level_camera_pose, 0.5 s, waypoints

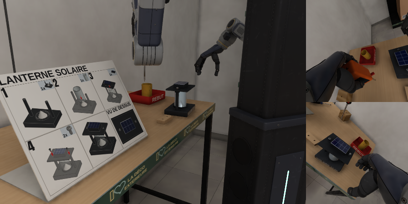R 262 173 1166, 0 100 -1, -93 0 37, 66, tips 15 6 124, 21 87 125, 4 87 125, -13 88 122, -28 90 109. L -36 34 1085, -1 100 0, -1 0 -100, 36, tips 15 -21 124, 22 -71 125, 4 -72 125, -12 -65 122, -28 -67 109. Base. Camera 352, 0 26 96, 100 0 0
R565543541500600499407500537066t500500500i500500500m500500500r500500500l500500500 L491508521499600500499500400036t500500500i500500500m500500500r500500500l500500500 B500500500

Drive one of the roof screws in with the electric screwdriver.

R565543541500600499407501537067 L522505517500600500463500407021t503468490i499520494m501512496
